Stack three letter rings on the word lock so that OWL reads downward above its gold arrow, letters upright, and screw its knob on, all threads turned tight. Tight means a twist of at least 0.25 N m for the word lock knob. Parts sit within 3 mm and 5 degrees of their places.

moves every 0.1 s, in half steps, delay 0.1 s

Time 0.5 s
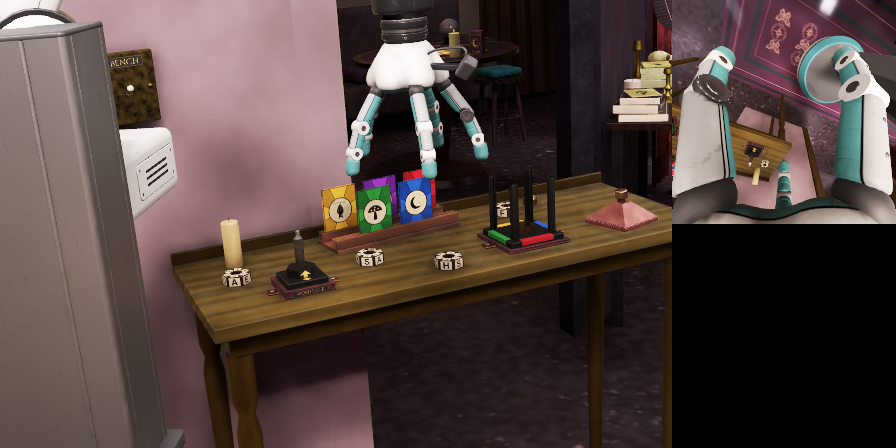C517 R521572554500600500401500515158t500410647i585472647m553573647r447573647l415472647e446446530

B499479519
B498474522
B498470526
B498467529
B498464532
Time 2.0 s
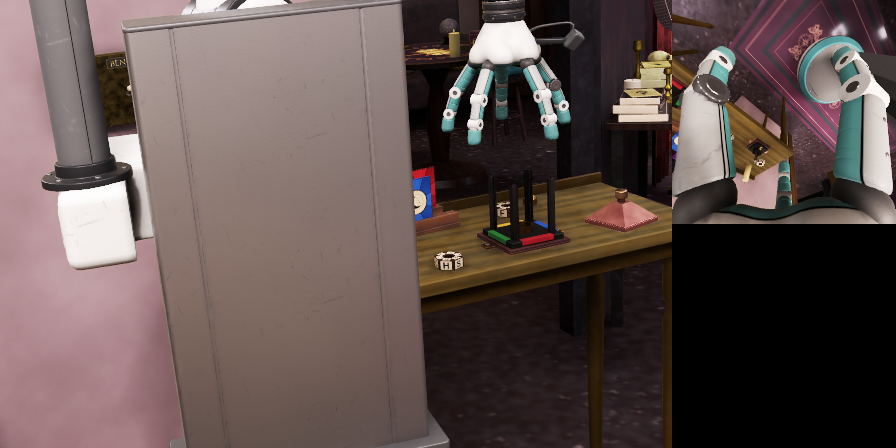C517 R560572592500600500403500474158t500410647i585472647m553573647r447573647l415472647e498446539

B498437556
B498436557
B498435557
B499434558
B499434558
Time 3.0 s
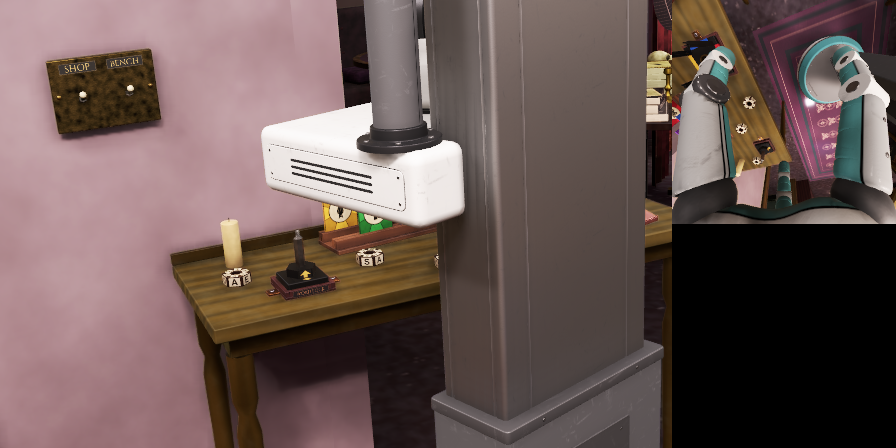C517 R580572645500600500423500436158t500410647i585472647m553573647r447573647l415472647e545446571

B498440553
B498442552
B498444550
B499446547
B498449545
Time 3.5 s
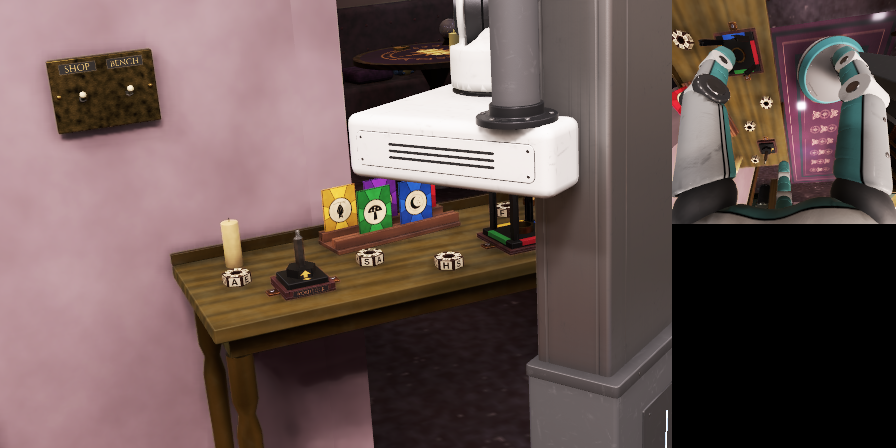C517 R581572670500600500437500422158t500410647i585472647m553573647r447573647l415472647e562446592

B498452542
B498455540
B498458537
B498462534
B498465531
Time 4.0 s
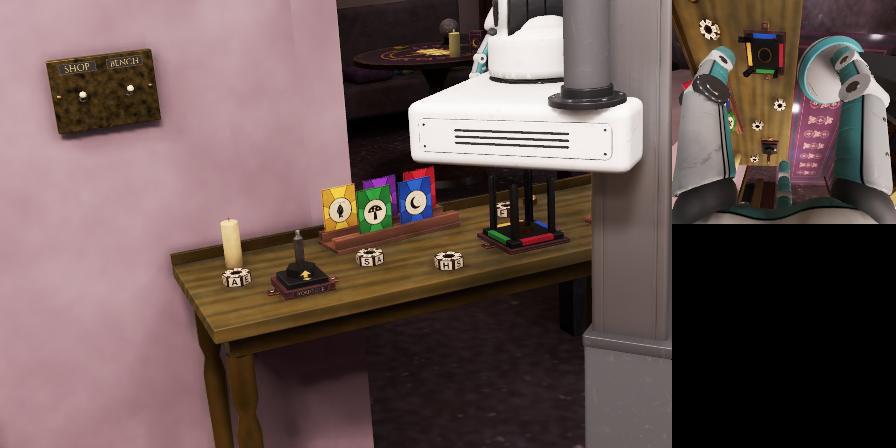C517 R578572690500600500449500414158t500410647i585472647m553573647r447573647l415472647e571446610

B498469528
B499473524
B499477520
B499480517
B499485513
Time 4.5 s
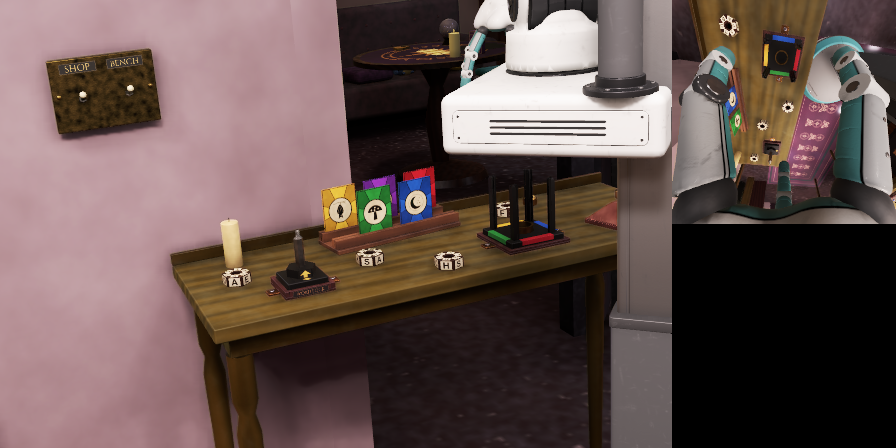C517 R575572702500600500458500409158t500410647i585472647m553573647r447573647l415472647e576446623

B499489509
B499494506
hold
hold
hold
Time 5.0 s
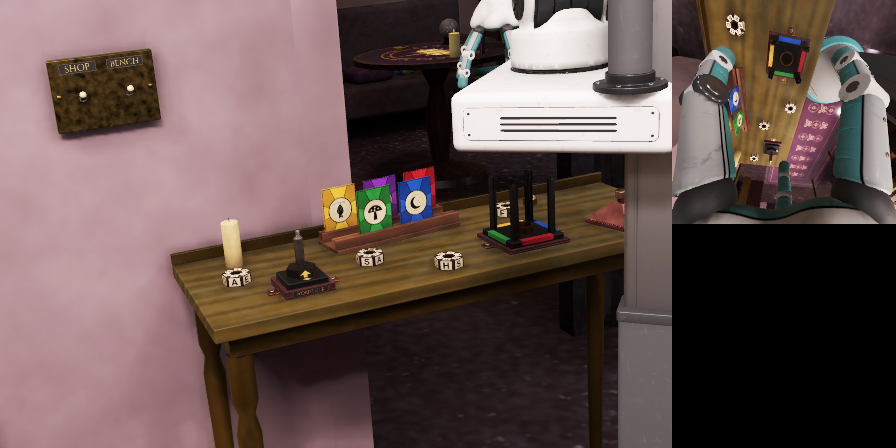C517 R574572705500600500460500408158t500410647i585472647m553573647r447573647l415472647e577446627

hold
hold
R491518490t500502500i498501500m499498500r501498500l502501500
R478538479t500505500i495502500m497496500r503496500l505502500
R460562465500498500500t500509500i492503500m495493500r505493500l508503500
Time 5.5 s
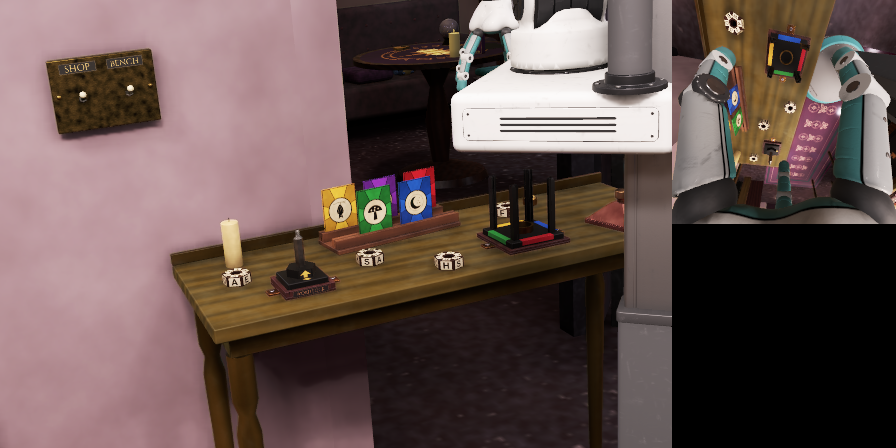C517 R573575704500600500460500408158t500411647i584473647m552571647r448571647l416473647e577446627

R447580455500496500500t500510500i491503500m494492500r506492500l509503500
R442594451500496500500t500510500i490503500m494492500r506492500l510503500
R442598451500496500500t500507500i490503500m494492500r506492500l510503500
R444600450502496501500t500506500i490503500m494491500r506491500l510503500
R446602451502496501500t500505500i490503500m494491500r506491500l510503500
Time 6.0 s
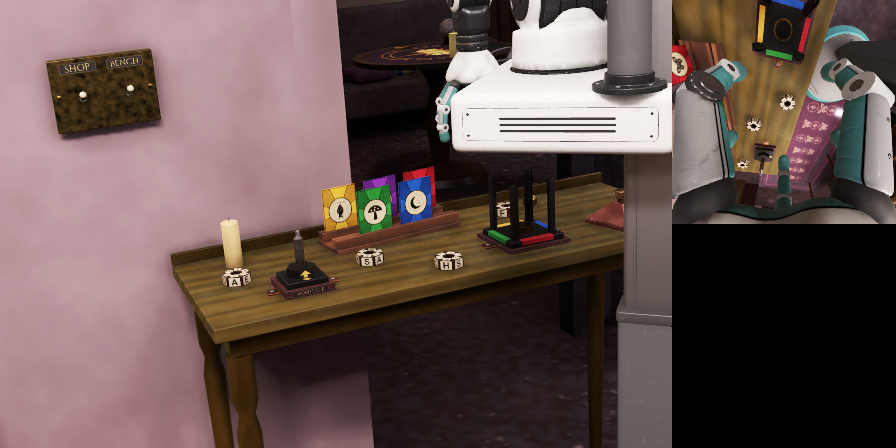C517 R559597692501600499463500407131t500426647i569477647m543559647r457559647l431477647e571450635

R447604453499496502500t500506500i490503500m494491500r506491500l510503500
R449606456499494502500t500507500i490503500m493491500r507491500l510503500
R455610461t500508500i489503500m493491500r507491500l511503500
R461610463502496501500t500508500i489504500m493491500r507491500l511504500
R471602471t500508500i490504500m494492500r506492500l510504500
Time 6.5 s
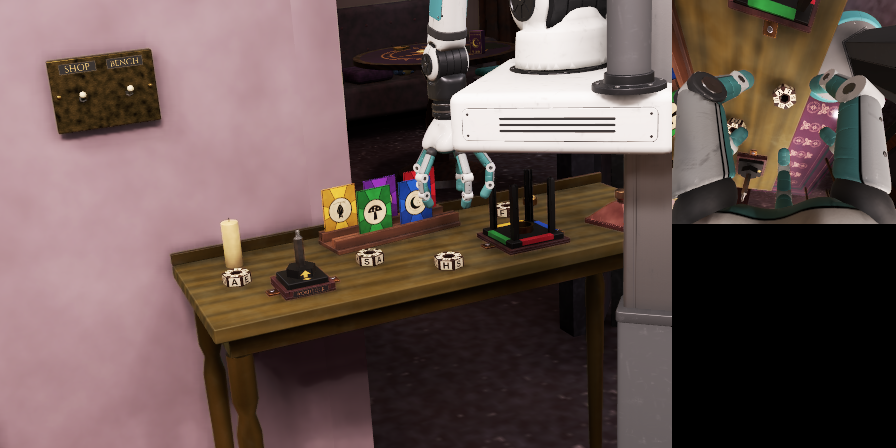C517 R545626681501600499467500406102t500436647i554482647m533546647r467546647l446482647e557465652

R482588480t500508500i495502500m497496500r503496500l505502500
R491562490501498503500t500509500i496501500m498497500r502497500l504501500
R498538495t500509500
R501518498t500505500
R501506498500500500500t500501499i497501499m498498499r502498499l503501499
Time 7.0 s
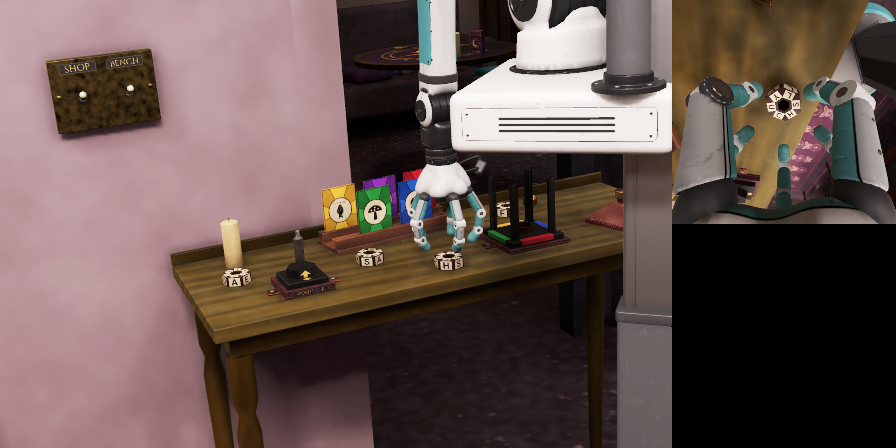C517 R541644677500600500468500405083t500449647i546485647m529540647r471540647l453485647e548481662

Rt500502500i499500500m499499500r501499500l501500500
Rt500502500
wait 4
R503502499
R503502497
hold
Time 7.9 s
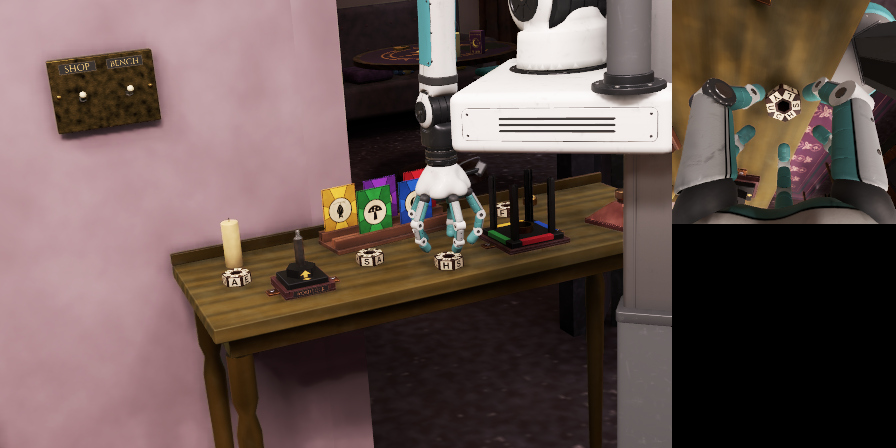C517 R541644677500600500469500405080t500452647i545485647m528539647r472539647l454485647e548482662

hold
R501502498
hold
R503504499t500502500i498501500m499498500r501498500l502501500
R505520504t500506500i494502500m497495500r503495500l506502500
R508538507t500509500i491503500m495493500r505493500l509503500
R507542505t500511500i490504500m493491500r507491500l510504500
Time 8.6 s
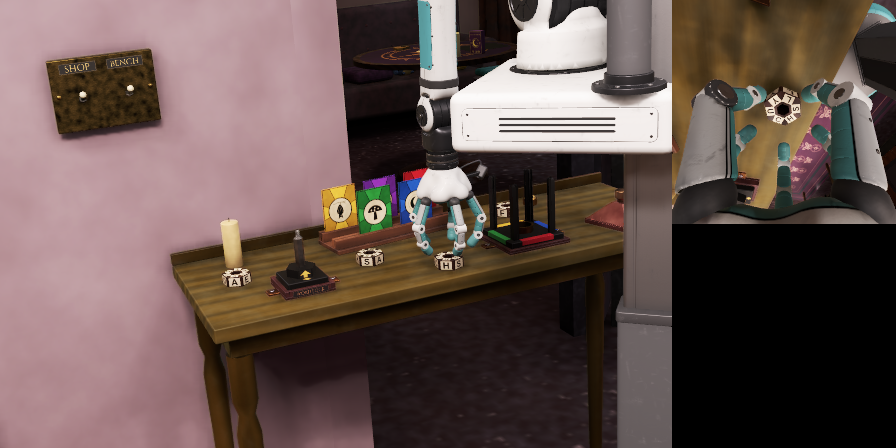C517 R542647677500600500468500405073t500456647i542486647m526536647r474536647l458486647e548483663

R502536501t500511500i489504500m493491500r507491500l511504500
R500526500t500511500i489504500m493491500r507491500l511504500
R501514496t500505499i493502498m496494498r504494498l507502498
R501506498t500507496i488504494m492489494r508489494l512504494
R501506498t500513493i481506490m487483489r513483489l519506490
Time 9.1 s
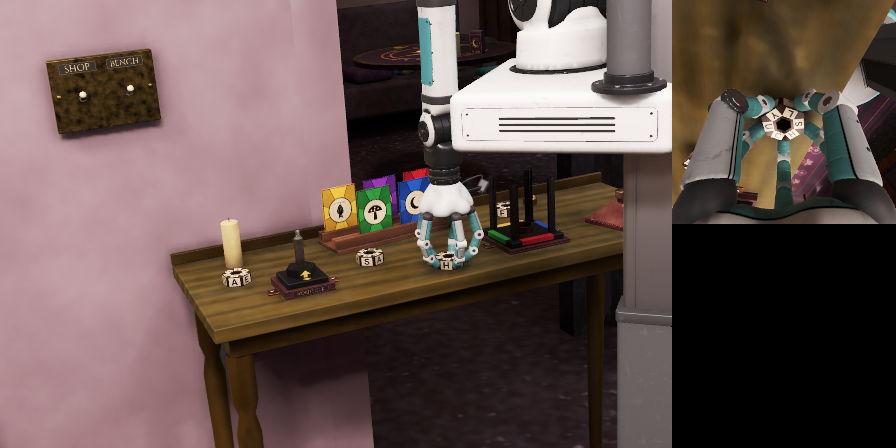C517 R542653678500600500468500405050t500468647i531490647m520527647r480527647l469490647e547490667

Rt500514493i480507490m486483490r514483490l520507490
hold
hold
R503490499
R501476498500502500500
R491454496500512500500
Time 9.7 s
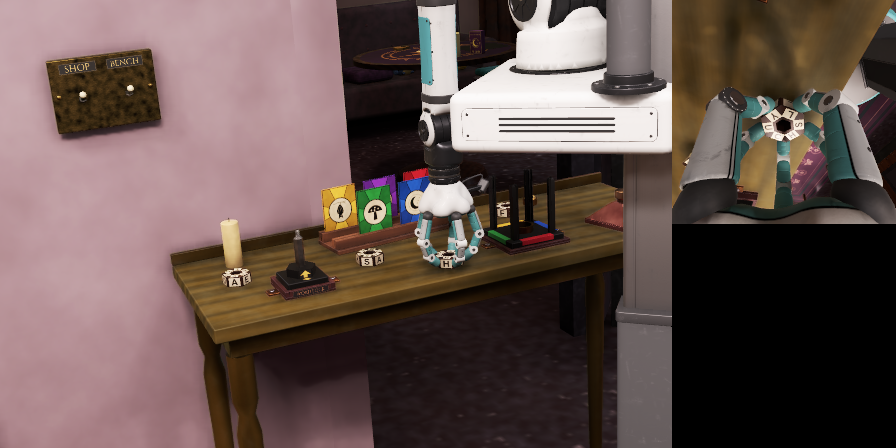C517 R542652678500600500468500405047t500469645i530490646m520525646r480525646l470490646e547490667

R475436492500524500500
R446424489500538500500
R420422484500550500500
R404428481500558500500
R396438480500562500500
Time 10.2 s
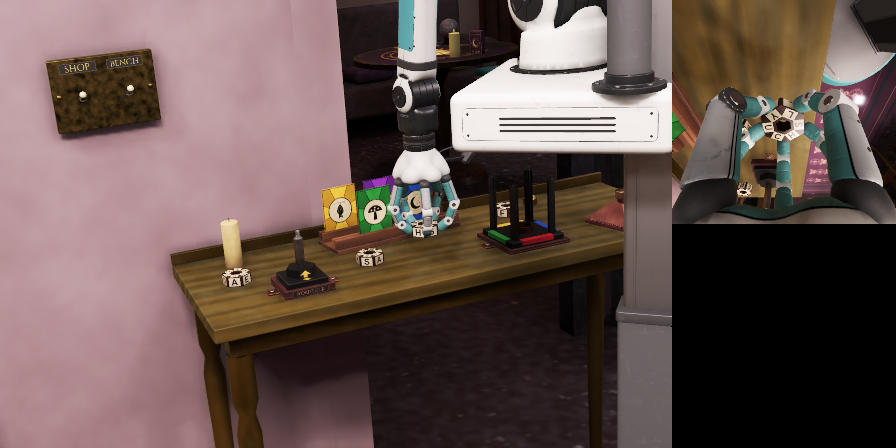C517 R529634676500600500440500420047t500469645i530490646m520525646r480525646l470490646e543475655

R393444481500564500500
R391448481497566501500
R390452480499568502500m486485491r515485491
R387454481499566502500
R387462481499562502500
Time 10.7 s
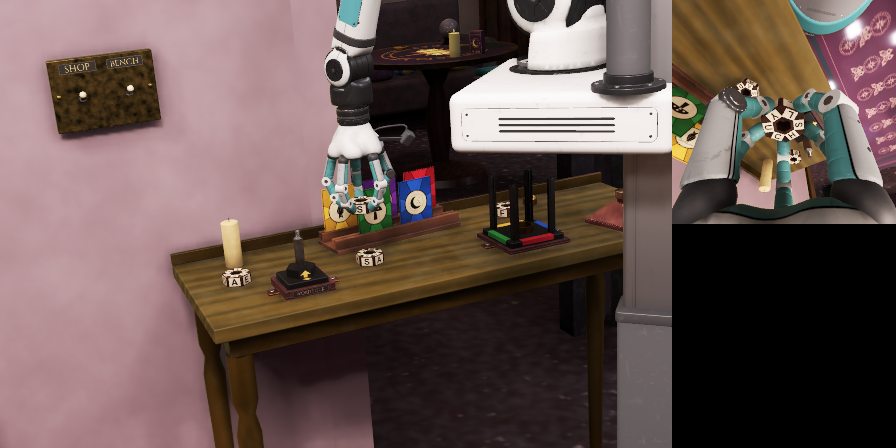C517 R499619670501600501405501469047t500469645i530490646m520526646r481526646l470490646e533467639

R389472482499558502500
R402492483499550502500
R420512485499538502500
R454524492499526502500
R484526498500514500500
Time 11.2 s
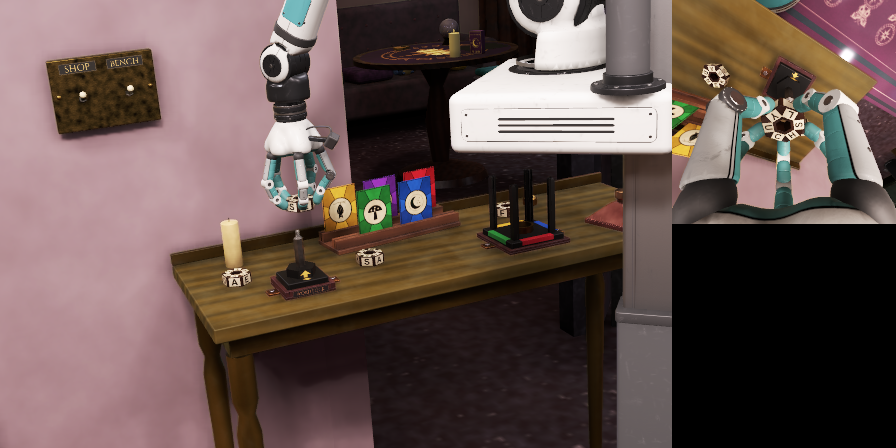C517 R472616666500600500401500513047t500469645i530490646m520526646r481526646l470490646e523471632

R498518499499506502500m485485491
hold
hold
hold
hold
hold
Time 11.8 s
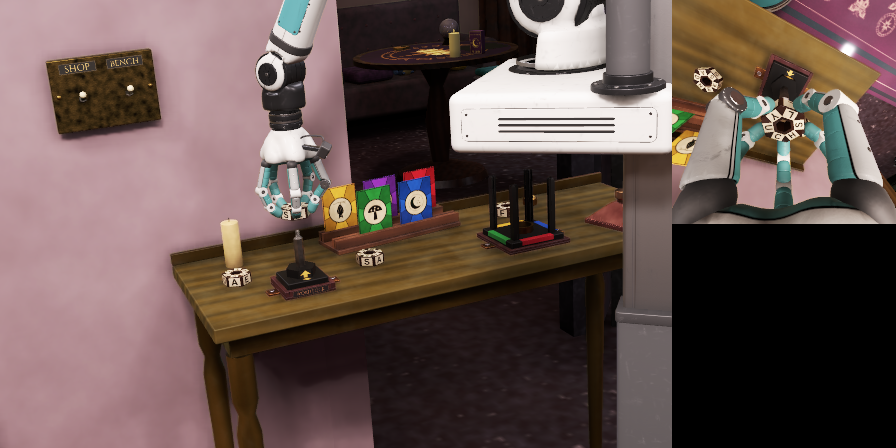C517 R471619665500600500402500518047t500469645i530490646m519526646r481526646l470490646e521474632

hold
R504502501
hold
Rm484485490r516485490
R502500501
hold
R502502501
R501516498
R501530496
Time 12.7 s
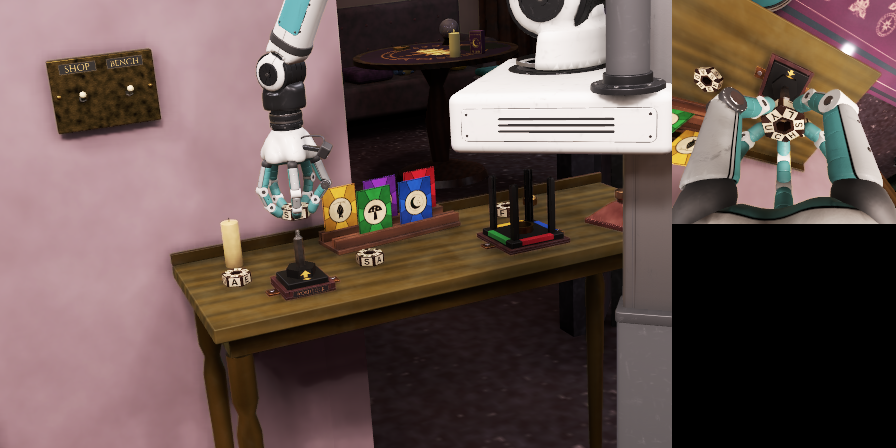C517 R471619666500600500402500518047t500469645i530490646m519526646r481526646l470490646e521474633

R501540498
R501542498
R501544498
R503544499
R502544501
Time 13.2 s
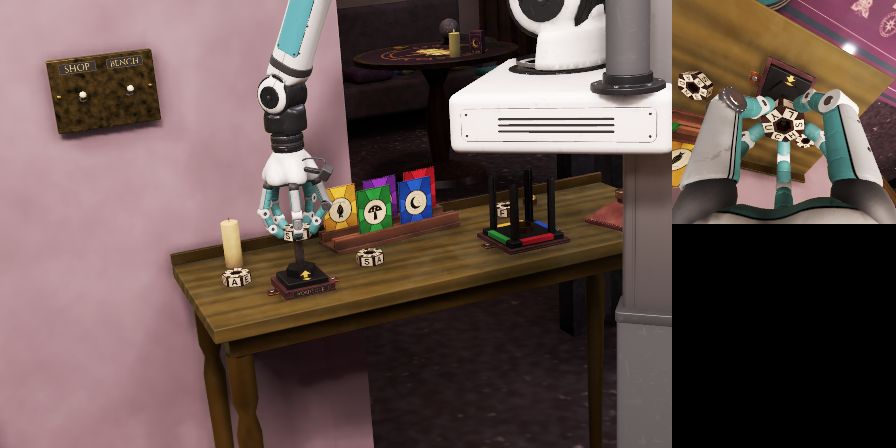C517 R471630665500600500402500518047t500469645i530490646m519526646r481526646l470490646e516481635

R502544501
R502544501
R502542501
R502532501
R502522501
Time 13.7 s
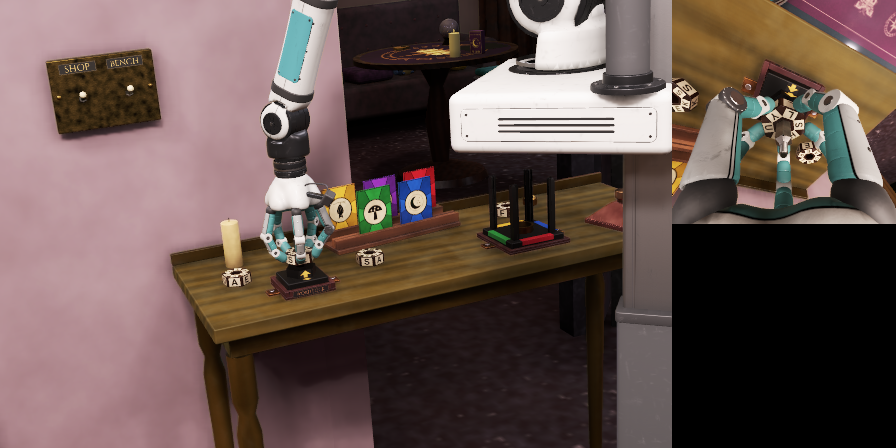C517 R471641665500600500402500518047t500469645i530490646m519526646r481526646l470490646e512489638

hold
R502504501
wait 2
R502504501t500506498i490504496m491492496r509492496l510504496
Rt500501500i499500500m500499500r500499500l501500500
Rt500499500i501500500m500501500r500501500l499500500
hold
Rt500499500m500501500r500501500l499500500
R503500499i501500500
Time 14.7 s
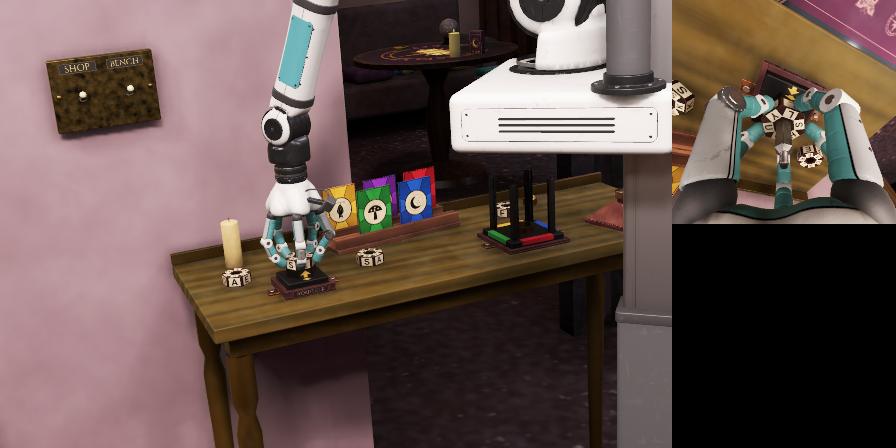C517 R471643665500600500402500518051t500467646i532490646m521527646r480527646l469490646e512492638

R503490499t500495500i505499500m502504500r497504500l495499500
R504474501t500490500i510497500m505508500r494509500l490497500
R507448505t500487500i512496500m507511500r493511500l488496500
R517426511501498498500i510497500l490497500
R540418529t500494500m503505500
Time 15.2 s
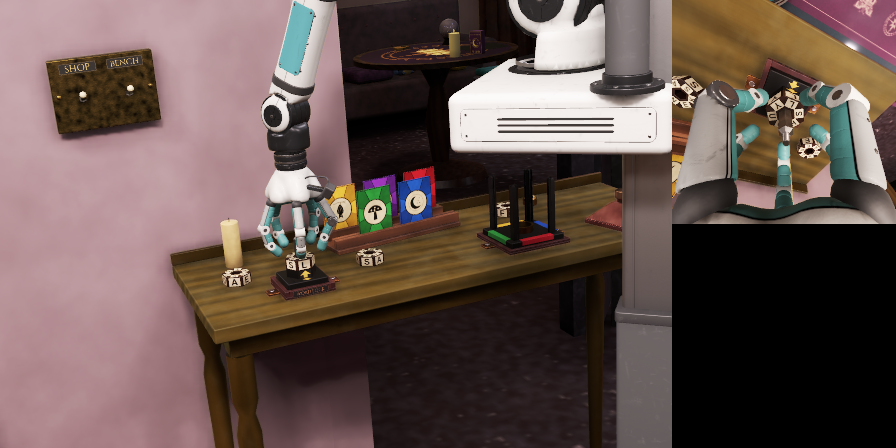C517 R472635666500600500402500518073t500456646i542487646m526536646r474536646l459487646e514487637

R563424547500498500500
R579440561500498500500
R589458568498496499500t500500501
R594476572
R595486574501498498500
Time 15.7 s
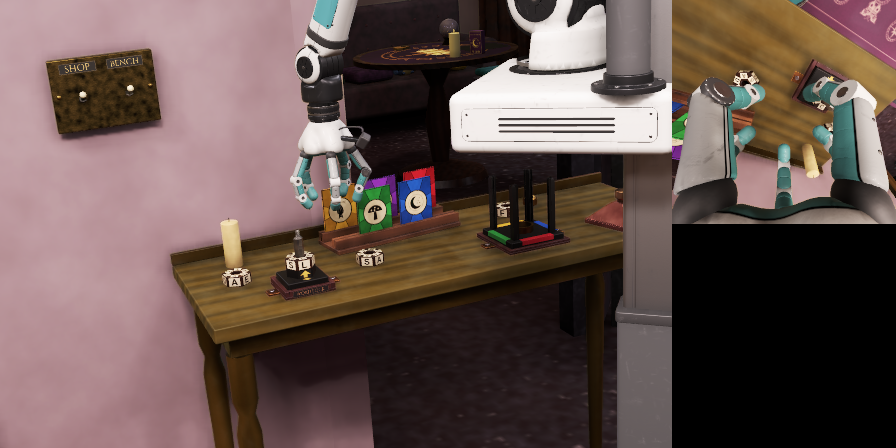C517 R491618681500600500401500515080t500452646i546485646m528539646r472539646l455486646e529472640

R595494574501496498500
R595498574
R598504573502496501500
R598506573503496499500
R596506572501496498500
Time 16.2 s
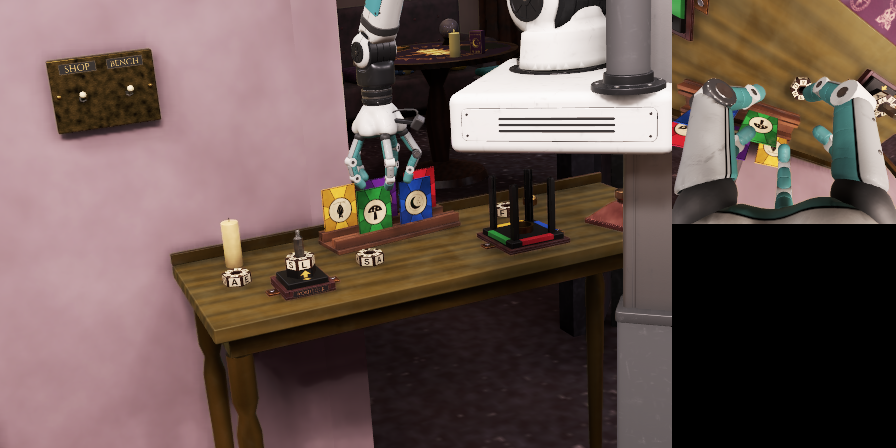C517 R516617701499600500401499511080t500452647i546485646m528539646r472539646l455485646e544470651

R596506572
R596508572501498498500
R596508572503496499500
R594510572
R594512572500496500500
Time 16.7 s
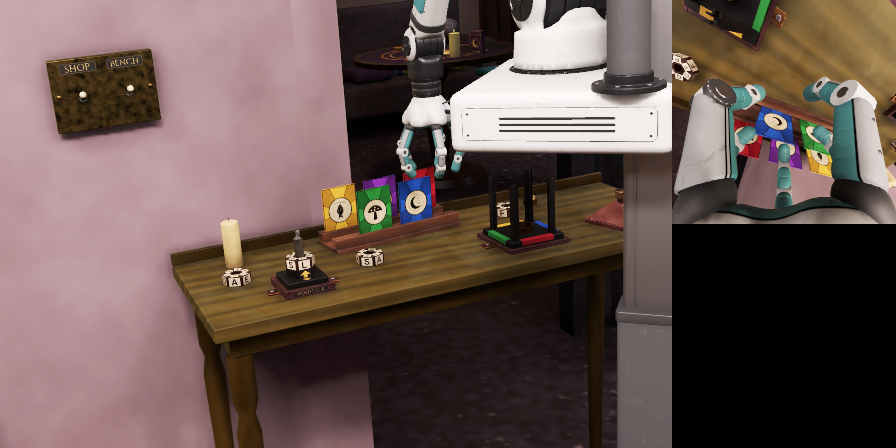C517 R542619721500600500400500508080t500452647i546485646m528539646r472539646l455485646e558475661

R594518572
R594522572503498499500
R593530569503496499500
R590538566
R583554561501498498500
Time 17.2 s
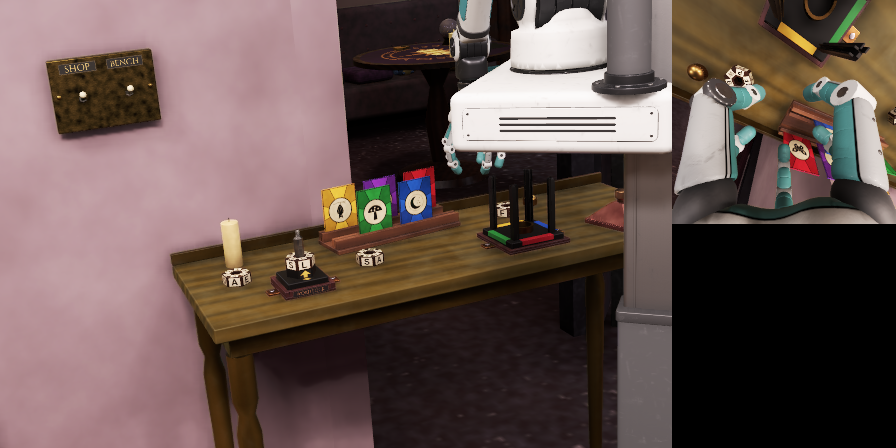C517 R567625741500600500400500505080t500452647i546485646m528539646r472539646l455485646e571486671

R573568555501498498500
R554576538502498501500
R534574524502498501500
R515558510
R506538502
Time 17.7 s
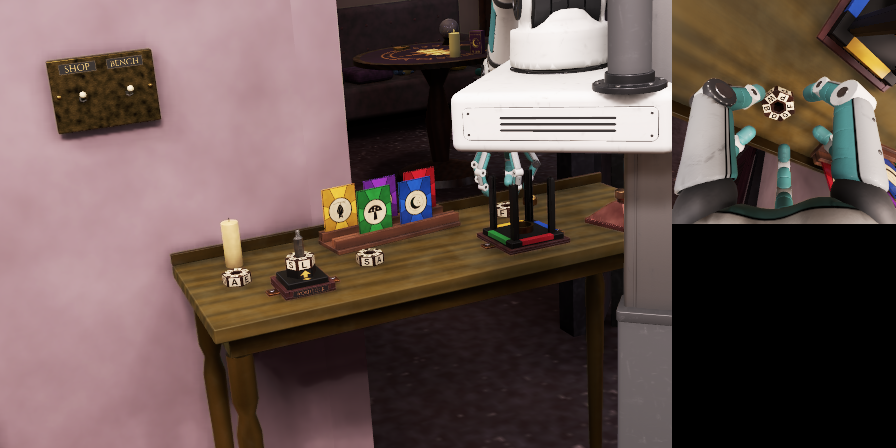C517 R582643753500600499400500503080t500452647i546485646m528539646r472539646l455485646e581508680

R501516498503500499500
R499506497
hold
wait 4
R500500496
hold
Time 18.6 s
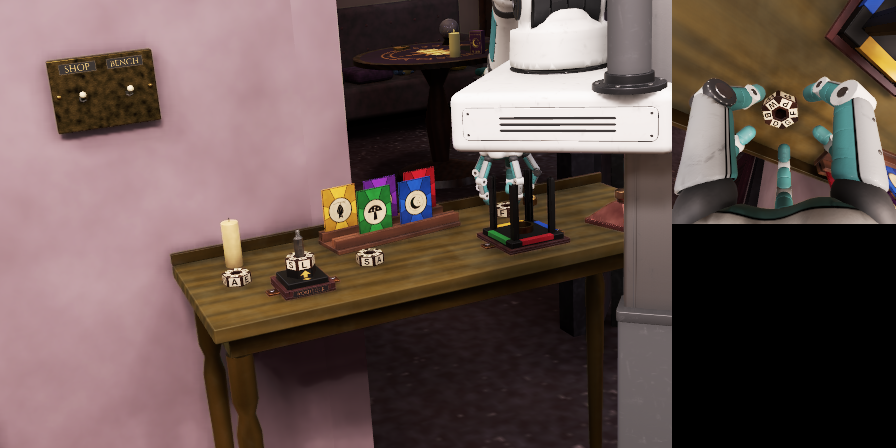C517 R583646753500600500400500503080t500452647i546485646m528539646r472539646l455485646e581513681

R499500497
hold
hold
R503520503t500502499i499500500m499499500r501499500l501500500
R505540509t500506499i496501500m497496500r503496500l504501500
R504540506t500509500i492502500m495493500r505493500l508502500
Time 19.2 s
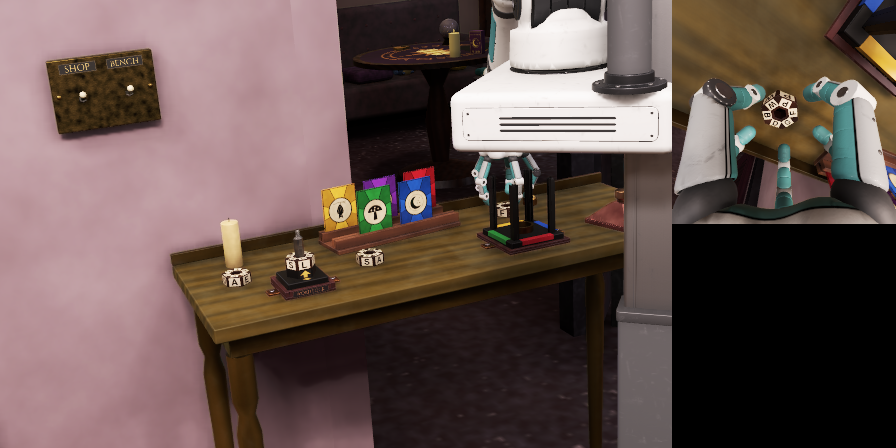C517 R582648753500600500400500503079t500453647i546485646m528539646r472539646l455485646e581514681

R502524501t500510500i490503500m494491500r506491500l510503500
R501510498t500511500i489503500m493491500r507491500l510503500
Rt500511500i490503500m493491500r507491500l510504500
Rt500504500i491503500m497496500r503496500l509503500
Rt500499500i496502500m500500499r499500500l504501500
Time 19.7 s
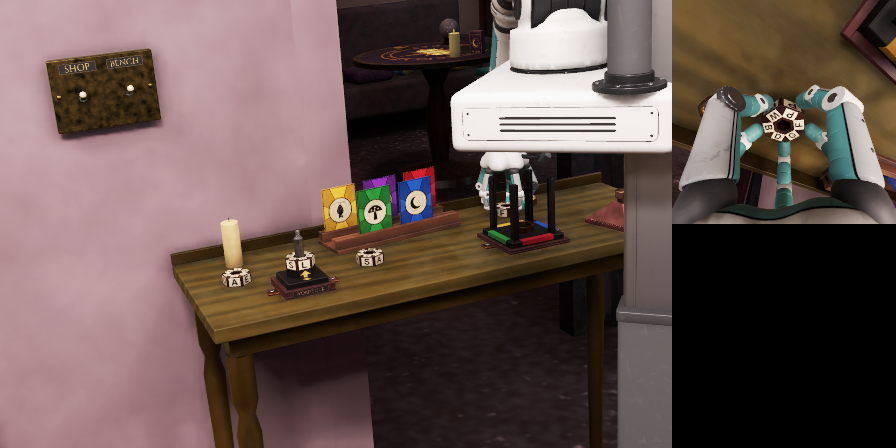C517 R583654754500600500400500503052t500467646i533489646m520528647r480528647l467489646e581520682

Rt500503499i498501499m497496498r503496498l502501499
Rt500510497i490503496m491488495r509488495l510503496
Rt500516494i481506491m486481491r514482491l519506491
Rt500517492i478507489m485480489r515480489l522507489
hold
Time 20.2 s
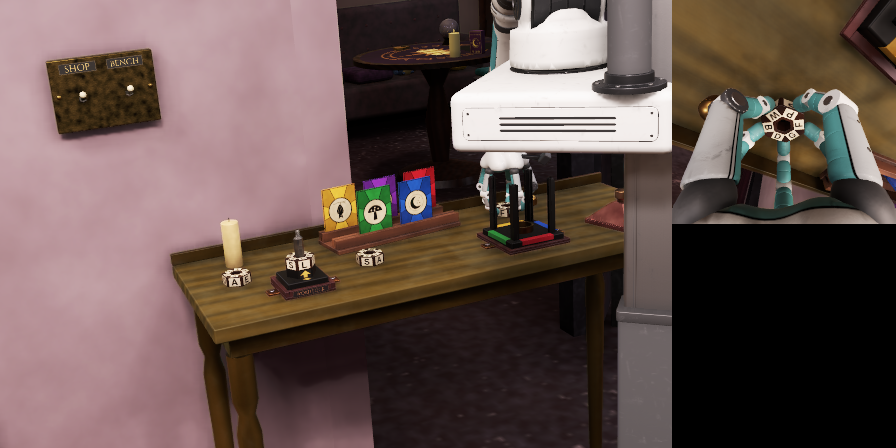C517 R583654754500600500400500503048t500469646i530490646m520526646r480526646l470490646e581520682

Rt500516493i480507490
R501498498l520507490
R501488498
R499474497
R494448493500506500500
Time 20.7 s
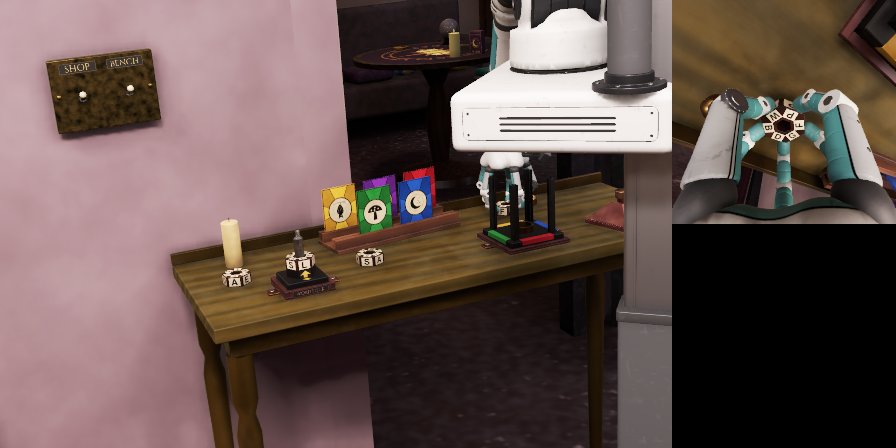C517 R583652754500600500400500503047t500470646i529490646m520526646r480526646l471490646e581519681

R485424488500512500500
R464412471500516500500
R442412451500520500500
R424422438500524500500
R414438429499526502500
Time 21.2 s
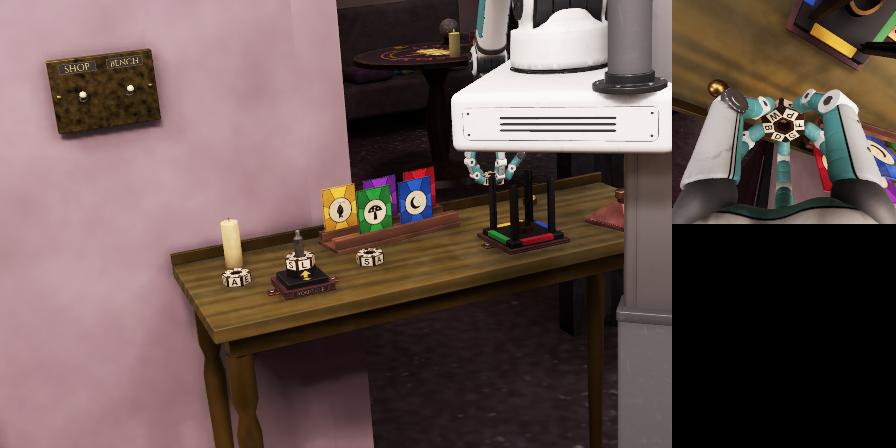C517 R573631747500600501401500517047t500470646i529490646m520526646r480526646l471490646e577498677

R407454425497528501500
R405464424498530499500m484482489
R402472422500530500500
R402478421499530502500
R403482419499530502500
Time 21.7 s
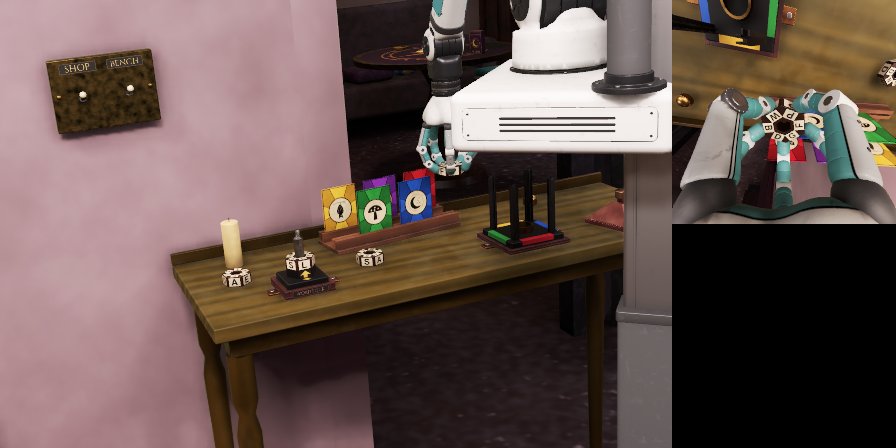C517 R548620726501600501410500543047t500470646i529490646m519526646r480526646l470490646e563479666

R403486419499530502500
R401486420499530502500
R401486420497532501500
R402486421498532499500
R403486419500530500500r516482489l520506491
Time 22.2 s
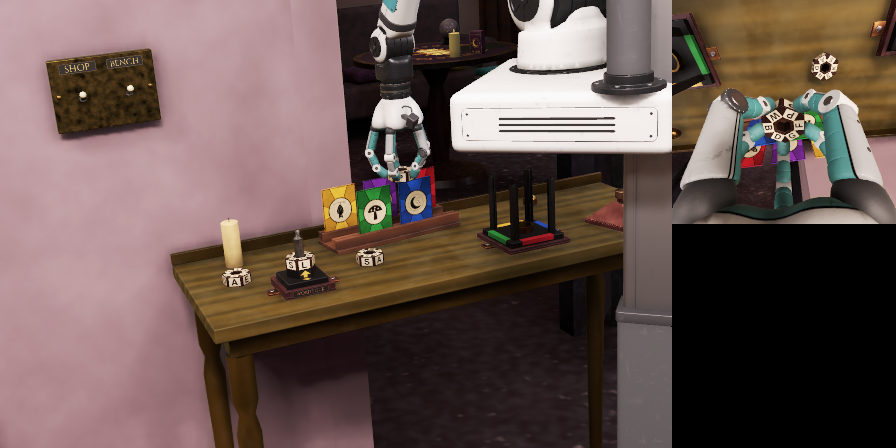C517 R521616705501600500426500567047t500470646i529490646m519526646r480526646l470490646e549471654

R402486421499530502500
R402490421499530502500
R402492421499528502500
R402496421499528502500
R402504421499526502500
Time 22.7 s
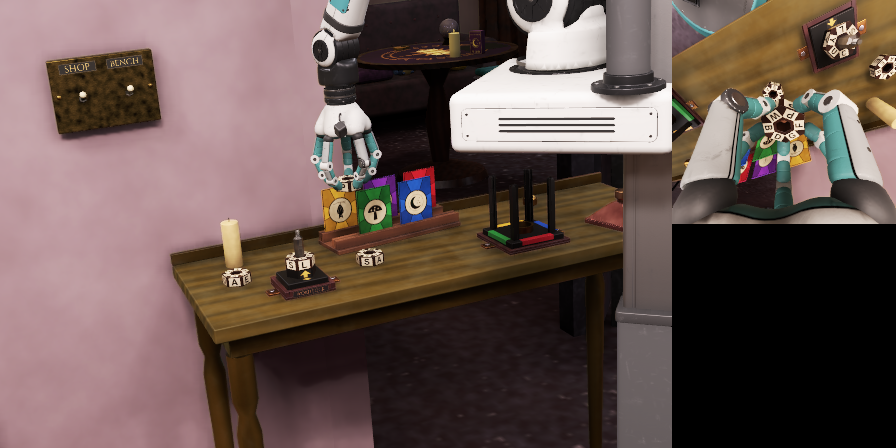C517 R494613683501600500446500584047t500470646i529490646m519526646r480526646l471490646e535468642

R405514424499524502500
R419526433499522502500
R435538446499518502500
R462540470499512502500
R485532488499506502500
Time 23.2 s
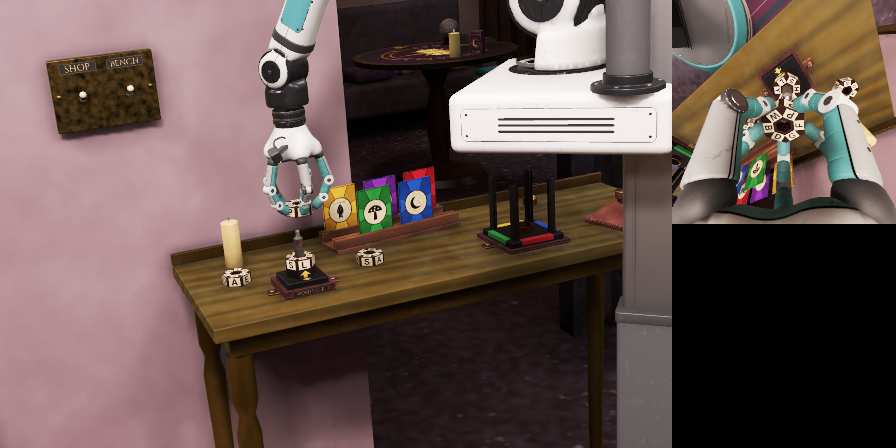C517 R472619666501600501464500593047t500470646i529490646m519526646r480526646l471490646e522473633

R499518497
hold
hold
hold
hold
hold
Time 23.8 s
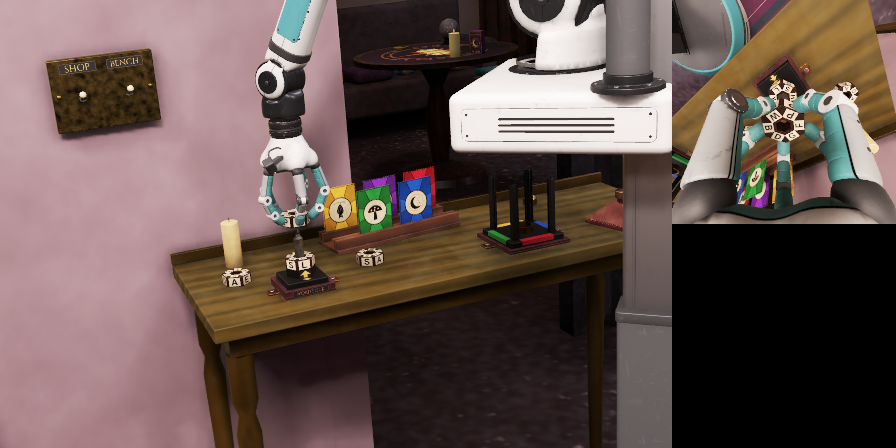C517 R471622665500600500466500594047t500470646i529490646m519526646r480526646l471490646e519476633

Ri481506491m483481488r517482489
R506502502
hold
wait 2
R502516501
R503534499
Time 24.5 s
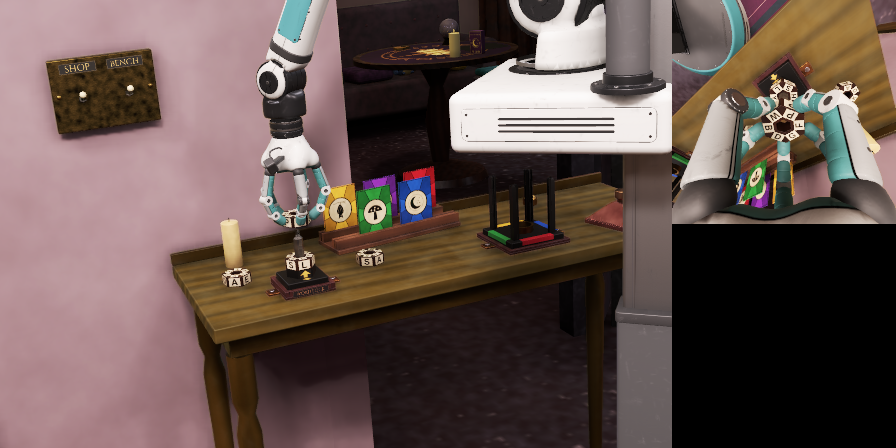C517 R471622665500600500466500594047t500470646i529490646m519526646r480526646l471490646e519476633

R503544499
R502544501
R502544501
R503544499500500500500
R503536499
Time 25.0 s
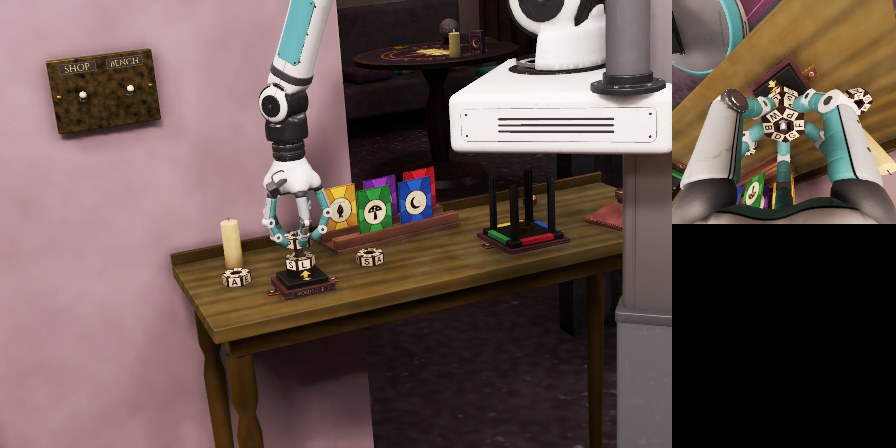C517 R471634665500600500466500594047t500470646i529490646m519526646r480526646l471490646e515483636

R502524501
R502512501
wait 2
Rt500508497i490503496m491490495r509491495l510504496
R503504499t500499500i499500500m500499500r500499500l501500500
Ri501500500m500501500r500501500l499500500
hold
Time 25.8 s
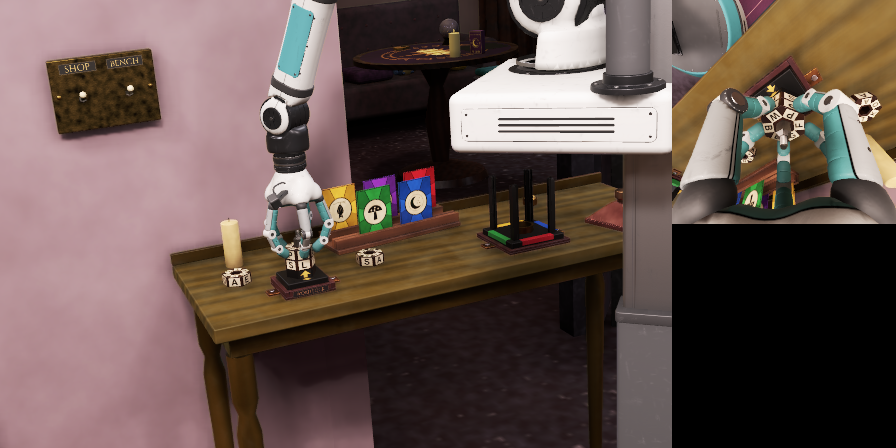C517 R471638665500600500466500594051t500468646i531490646m521527647r479527647l469490646e513487637

R502502501t500499500i501500500m500501500r500501500
R502500501l499500500
R504490501t500495500i505498500m502504500r498504500l495498500
R503476499t500491500i510497500m505508500r495507500l490497500
R499452502t500488500i511496500m507510499r493510499l488496500
R490436504t500489500i510497500m506508500r494508500l490497500
R463442518r497505500
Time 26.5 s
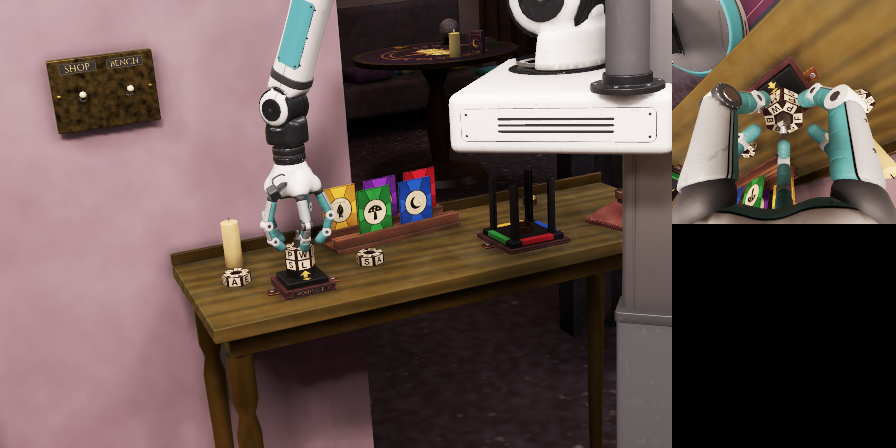C517 R471632665500600500466500594068t500459646i539487646m525534646r475534647l461487646e515483636

R433464529
R414506537498498499500
R412544538
R418566534
R425570531
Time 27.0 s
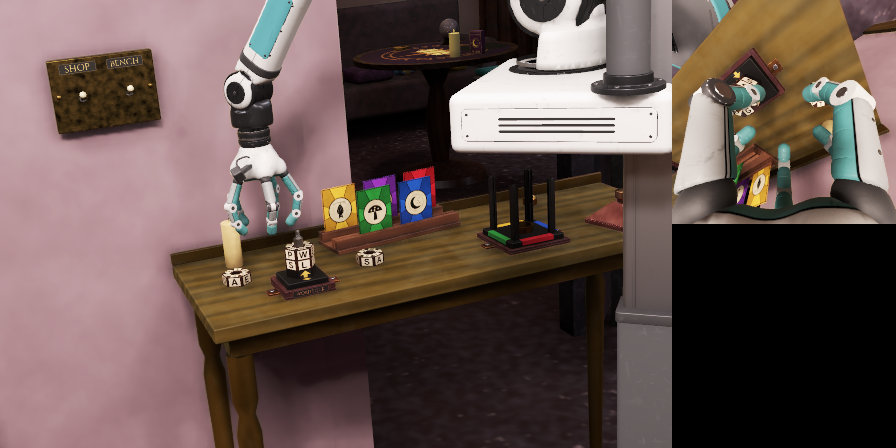C517 R453628673501600499465501594079t500452646i545485646m528539647r472539647l455485646e511491637

R443568525
R460564519
R479548511
R491532505
R499516502
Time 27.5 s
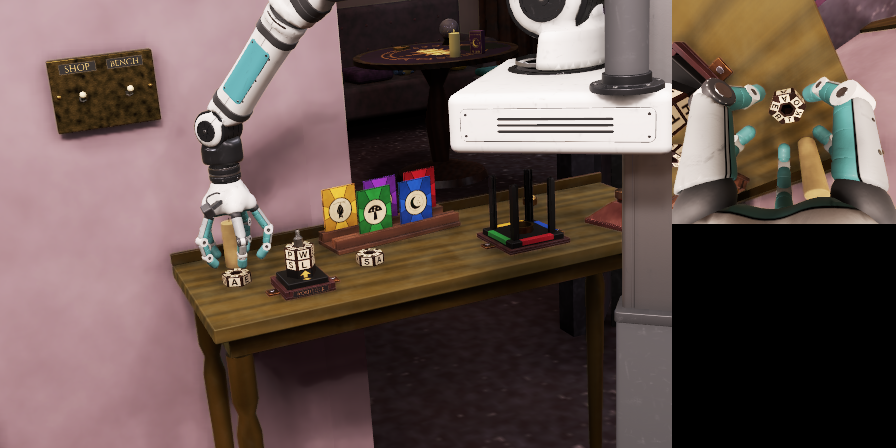C517 R439645679501600499465501594079t500452646i545485646m528539647r472539647l455485646e504515639

hold
hold
hold
hold
R501520498502498501500t500503500i497501500m498497500r502497500l503501500
R501538498t500506500i494502500m496494500r504494500l506502500
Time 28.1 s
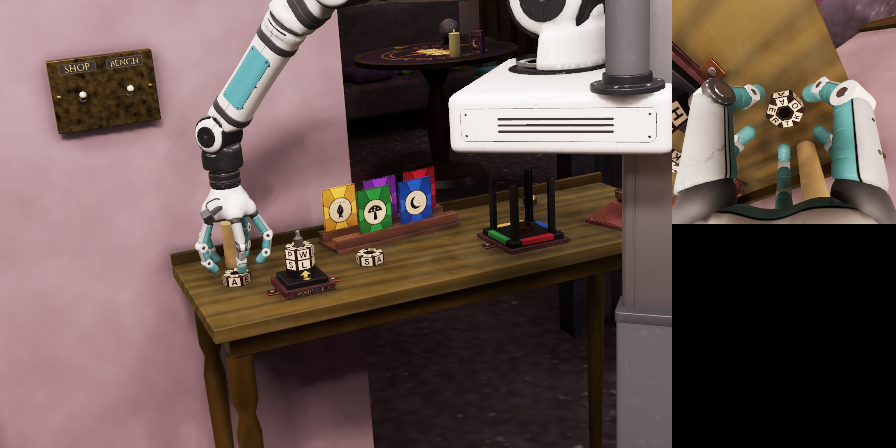C517 R439647679500600499465501594079t500452646i545485646m528539647r472539647l455485646e504517639

R503538499t500510500i491503500m494492500r506492500l509503500
R502524501t500511500i490503500m493491500r506491500l511503500
R502510501t500511500i489503500m493491500r507491500l511503500
R503504499t500510500i490503500m494492500r506492500l510503500
Rt500504499i495502499m496495498r504495498l505502499
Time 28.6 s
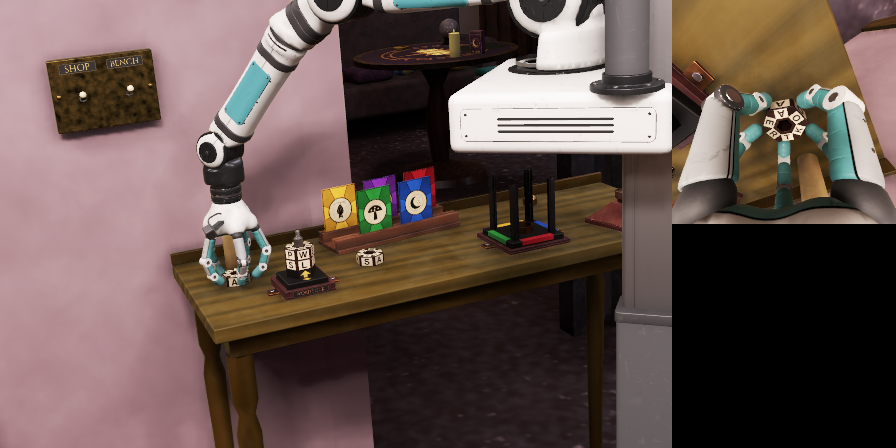C517 R439654679500600500464500593055t500465646i534489646m521529647r479529647l466489646e503523639

Rt500509496i488504495m492488494r508488494l512504495
Rt500515493i481506490m487482489r513481489l520506490
Rt500515493i480507490m487482490l521507490
Ri481506491l520506490
Rm488484491
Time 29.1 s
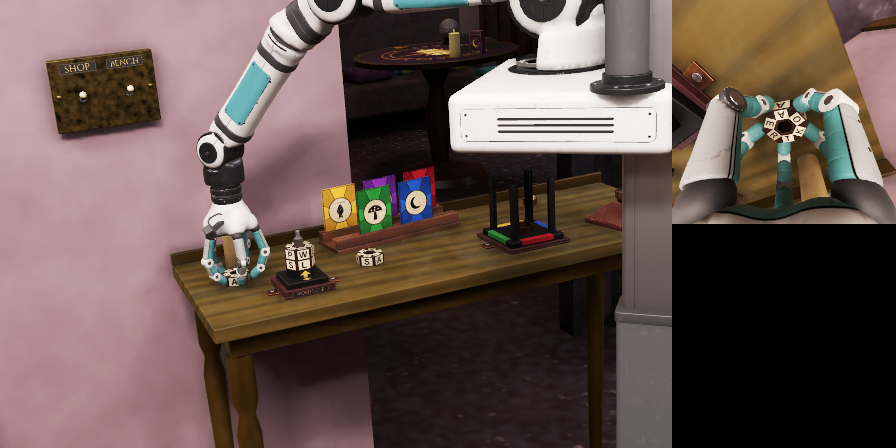C517 R439654679500600500464500593047t500468646i530490645m519525646r481526646l469490646e503523639

hold
hold
R502488501
R503474499500496500500
R510450497500478500500
R517430494500456500500l521504490
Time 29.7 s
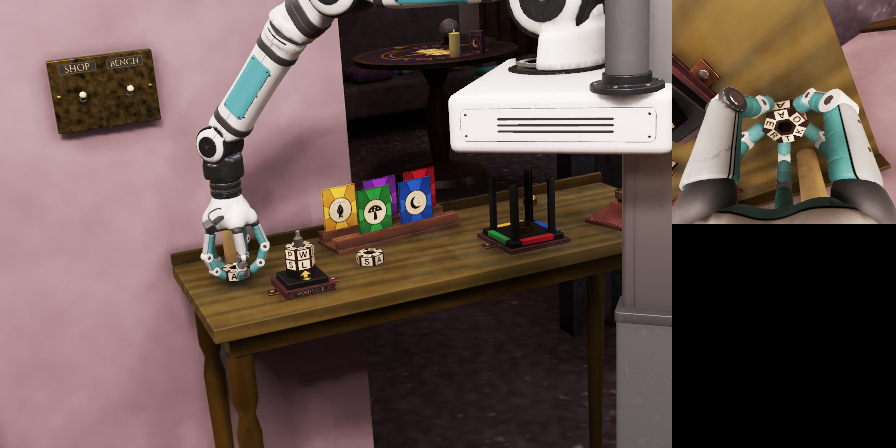C517 R439650678500600500461500592047t500468646i530490645m519525646r482526646l469491646e503520639

R535418488500436500500
R551418479498422499500
R563428476498414499500
R569438472500412500500
R575446469501414498500
